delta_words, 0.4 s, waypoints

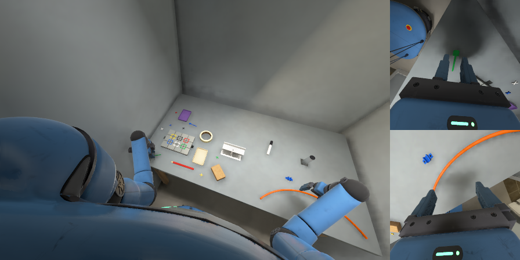R 593 754 132, 9 99 8, 70 0 -72, 94. L -290 861 414, 11 99 2, -17 0 99, 29. Head 20 54. Camera 1671, 0 81 58, 100 0 0

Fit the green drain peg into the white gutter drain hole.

R right 0 L left 1 down 19
